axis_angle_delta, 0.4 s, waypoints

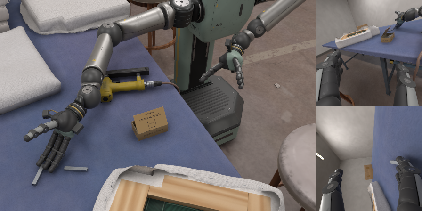R 531 -972 90, 53 -84 -11, -6 9 -99, 126, tips 0 -75 145, 23 72 148, 0 74 146, -23 74 147. L 481 -299 57, 56 -81 -16, -81 -50 -32, 126, tips 0 76 145, 23 -74 147, 0 -74 147, -23 -74 147. Camera 1179 -935 812, -63 34 -70, 47 88 0

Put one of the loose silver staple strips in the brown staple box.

right position: -3.1 4.4 -0.6; rotation: 0.74 0.44 -0.51 3.8; thumb: 0.0 -0.1 0.0; index: 0.0 2.2 -1.2; middle: 0.0 0.0 0.0; ring: 0.0 0.0 0.0
left position: 0.0 0.0 0.0; thumb: 0.0 -0.1 0.0
